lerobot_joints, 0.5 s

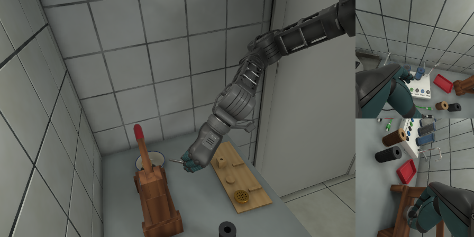R joints 43 51 -61 108 24 -58 -8, 593 -249 179, 44 -51 -74, 62 77 -16, 5, tips 16 32 124, 16 60 125, 7 44 63, -10 42 56. L joints 34 50 -13 114 69 -90 71, 526 249 382, -10 -67 -74, -88 -29 38, 96, tips 15 12 123, 21 -106 124, 4 -106 125, -13 -107 122. Torso joints 534. Base. Camera 713 205 648, -19 -81 -55, -95 29 -10
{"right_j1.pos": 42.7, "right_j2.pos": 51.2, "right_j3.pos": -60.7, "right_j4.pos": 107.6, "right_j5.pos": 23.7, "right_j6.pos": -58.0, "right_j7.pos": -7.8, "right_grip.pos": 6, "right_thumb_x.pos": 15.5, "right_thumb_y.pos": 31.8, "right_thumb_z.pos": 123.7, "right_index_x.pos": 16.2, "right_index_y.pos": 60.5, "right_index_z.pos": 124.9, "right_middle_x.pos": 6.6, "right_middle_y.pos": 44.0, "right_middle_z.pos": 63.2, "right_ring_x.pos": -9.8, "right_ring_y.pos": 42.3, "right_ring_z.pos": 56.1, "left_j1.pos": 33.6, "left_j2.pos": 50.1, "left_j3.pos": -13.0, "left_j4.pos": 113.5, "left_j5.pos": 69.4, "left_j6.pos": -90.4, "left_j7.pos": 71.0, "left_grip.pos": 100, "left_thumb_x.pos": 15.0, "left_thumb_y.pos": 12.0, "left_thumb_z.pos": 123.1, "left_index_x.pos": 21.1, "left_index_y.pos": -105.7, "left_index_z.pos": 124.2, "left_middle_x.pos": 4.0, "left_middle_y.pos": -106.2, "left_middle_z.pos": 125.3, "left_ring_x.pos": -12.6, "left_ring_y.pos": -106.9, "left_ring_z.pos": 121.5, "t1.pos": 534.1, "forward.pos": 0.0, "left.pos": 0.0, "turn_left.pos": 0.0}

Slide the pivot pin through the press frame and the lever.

{"right_j1.pos": 50.6, "right_j2.pos": 51.7, "right_j3.pos": -63.9, "right_j4.pos": 105.8, "right_j5.pos": 44.5, "right_j6.pos": -51.5, "right_j7.pos": -34.4, "right_grip.pos": 0, "right_thumb_x.pos": 17.1, "right_thumb_y.pos": 47.6, "right_thumb_z.pos": 118.3, "right_index_x.pos": 18.3, "right_index_y.pos": 46.1, "right_index_z.pos": 119.5, "right_middle_x.pos": 6.6, "right_middle_y.pos": 44.0, "right_middle_z.pos": 63.1, "right_ring_x.pos": -9.8, "right_ring_y.pos": 42.3, "right_ring_z.pos": 56.0, "left_j1.pos": 33.6, "left_j2.pos": 50.1, "left_j3.pos": -13.0, "left_j4.pos": 113.5, "left_j5.pos": 69.4, "left_j6.pos": -90.4, "left_j7.pos": 71.0, "left_grip.pos": 100, "left_thumb_x.pos": 15.0, "left_thumb_y.pos": 12.0, "left_thumb_z.pos": 123.1, "left_index_x.pos": 21.1, "left_index_y.pos": -105.6, "left_index_z.pos": 124.2, "left_middle_x.pos": 4.0, "left_middle_y.pos": -106.2, "left_middle_z.pos": 125.3, "left_ring_x.pos": -12.6, "left_ring_y.pos": -106.9, "left_ring_z.pos": 121.5, "t1.pos": 534.1, "forward.pos": 0.0, "left.pos": 0.0, "turn_left.pos": 0.0}
